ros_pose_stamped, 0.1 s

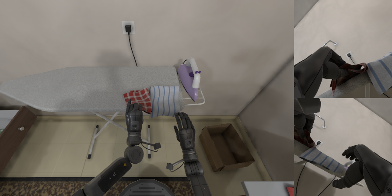R 411 -149 861, 96 18 -21, 20 4 98, 81, tips 15 -1 124, 21 95 125, 4 95 125, -13 95 121, -27 93 108. L 466 39 915, 96 -1 -27, -27 0 -96, 0, tips 15 -34 127, 22 -49 125, 4 -49 127, -12 -47 121, -28 -90 109. Base. Head 0 49. Camera 72 0 1438, 65 0 -76, 0 -100 0
right_pose: {position: {x: 0.4109, y: -0.1490, z: 0.8609}, orientation: {x: 0.494, y: 0.600, z: 0.484, w: 0.402}}
right_gripper: {position: 0.0809}
right_thumb: {thumb_x: 0.0154, thumb_y: -0.0010, thumb_z: 0.1243}
right_index: {index_x: 0.0207, index_y: 0.0949, index_z: 0.1254}
right_middle: {middle_x: 0.0043, middle_y: 0.0948, middle_z: 0.1253}
right_ring: {ring_x: -0.0126, ring_y: 0.0955, ring_z: 0.1214}
right_little: {little_x: -0.0270, little_y: 0.0927, little_z: 0.1078}
left_pose: {position: {x: 0.4663, y: 0.0387, z: 0.9152}, orientation: {x: -0.561, y: 0.567, z: -0.429, w: 0.424}}
left_gripper: {position: 0.0000}
left_thumb: {thumb_x: 0.0153, thumb_y: -0.0345, thumb_z: 0.1268}
left_index: {index_x: 0.0224, index_y: -0.0492, index_z: 0.1252}
left_middle: {middle_x: 0.0037, middle_y: -0.0486, middle_z: 0.1266}
left_ring: {ring_x: -0.0121, ring_y: -0.0474, ring_z: 0.1212}
left_little: {little_x: -0.0277, little_y: -0.0904, little_z: 0.1088}
base: {forward: 0.0000, left: 0.0000, turn_left: 0.000}
head: {pan: 0.000, tilt: 0.851}

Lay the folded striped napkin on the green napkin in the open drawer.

right_thumb: {thumb_x: 0.0153, thumb_y: -0.0015, thumb_z: 0.1242}
right_index: {index_x: 0.0209, index_y: 0.0954, index_z: 0.1249}
right_middle: {middle_x: 0.0043, middle_y: 0.0946, middle_z: 0.1252}
right_ring: {ring_x: -0.0127, ring_y: 0.0951, ring_z: 0.1214}
right_little: {little_x: -0.0273, little_y: 0.0962, little_z: 0.1063}
left_pose: {position: {x: 0.4701, y: 0.0406, z: 0.9272}, orientation: {x: -0.570, y: 0.576, z: -0.417, w: 0.412}}
left_thumb: {thumb_x: 0.0168, thumb_y: -0.0600, thumb_z: 0.1183}
left_index: {index_x: 0.0203, index_y: -0.0391, index_z: 0.1209}
left_middle: {middle_x: 0.0047, middle_y: -0.0425, middle_z: 0.1225}
left_ring: {ring_x: -0.0121, ring_y: -0.0472, ring_z: 0.1211}
left_little: {little_x: -0.0275, little_y: -0.0906, little_z: 0.1089}
base: {forward: -0.0001, left: 0.0001, turn_left: 0.000}
head: {pan: 0.000, tilt: 0.849}
